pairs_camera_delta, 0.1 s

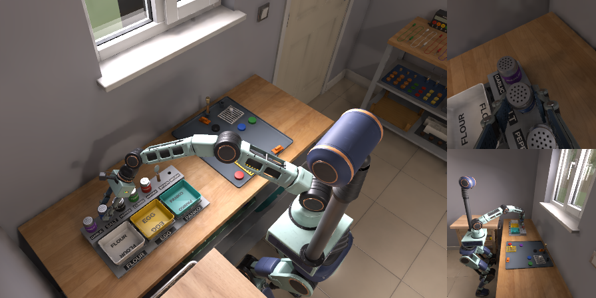R -476 248 1438, -54 76 36, -55 -64 54, 41. Base. Camera 1364, 4 -65 -76

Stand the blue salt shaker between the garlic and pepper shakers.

position x=+0 y=+8 z=+9 grip=-9
